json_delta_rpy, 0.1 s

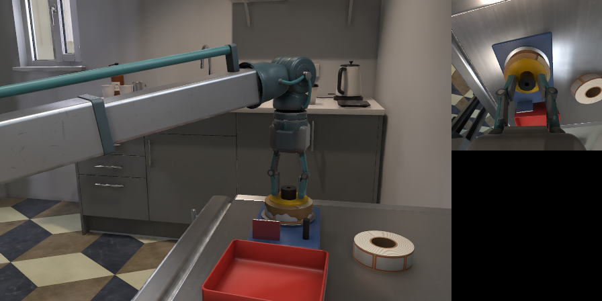R 695 698 81, 0 0 -100, 99 -15 0, 42. Camera 759 -88 346, -23 94 -23, 97 24 -1

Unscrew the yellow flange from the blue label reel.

{"arm": {"rotation": {"roll": 0.0, "pitch": 0.0, "yaw": -2.3}}}
